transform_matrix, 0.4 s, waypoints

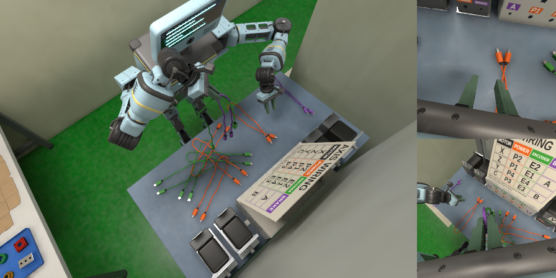R 434 -80 546, 40 47 -79, 77 -64 0, 6. L 464 257 138, 47 -6 -88, -13 -99 0, 31. Base. Camera 807 -381 1198, -37 23 -90, 64 76 -7
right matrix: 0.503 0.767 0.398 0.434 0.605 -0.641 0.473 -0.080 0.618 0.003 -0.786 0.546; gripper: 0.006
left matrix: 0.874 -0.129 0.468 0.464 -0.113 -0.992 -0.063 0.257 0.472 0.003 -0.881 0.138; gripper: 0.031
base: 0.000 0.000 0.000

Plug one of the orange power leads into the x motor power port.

right matrix: 0.505 0.765 0.399 0.434 0.603 -0.644 0.471 -0.080 0.617 0.002 -0.787 0.546; gripper: 0.000
